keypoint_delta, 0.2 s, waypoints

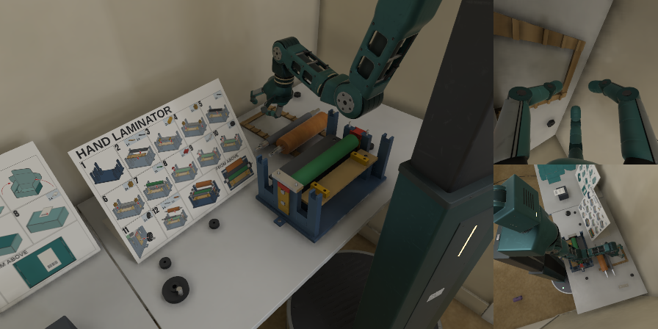R 17 617 1015, -39 73 56, -34 -68 65, 49, tips 0 -33 152, 28 16 152, -28 16 153. Base. Camera 695, -5 66 75, 100 7 0

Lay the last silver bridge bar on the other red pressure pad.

R528499522508509485480509480t500500500i500500500m501500499 B500500500
